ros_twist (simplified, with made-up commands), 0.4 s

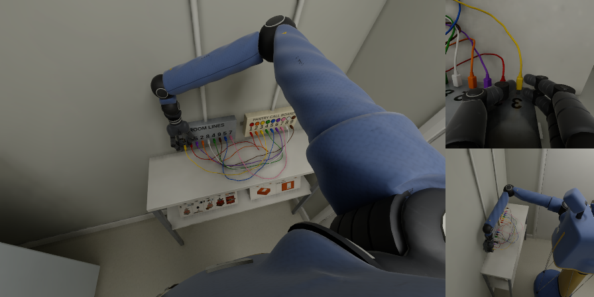R 787 -68 127, 4 -6 -100, 9 99 -6, 12, tips 0 -18 176, 15 17 178, -15 15 178. Base. Head -22 48. Camera 131 -34 797, 62 -25 -75, -37 -93 0

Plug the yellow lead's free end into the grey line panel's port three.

twist: {linear: {x: -0.009, y: 0.001, z: 0.012}, angular: {x: 0.00, y: 0.00, z: 0.00}}
gripper: {position: 0.018}
thumb: {thumb_x: 0.000, thumb_y: -0.003, thumb_z: 0.001}
index: {index_x: 0.000, index_y: 0.002, index_z: 0.002}
middle: {middle_x: 0.000, middle_y: 0.005, middle_z: 0.001}
cmd_vel: {linear: {x: 0.000, y: 0.000}, angular: {z: 0.000}}
head: {pan: 0.00, tilt: 0.00}
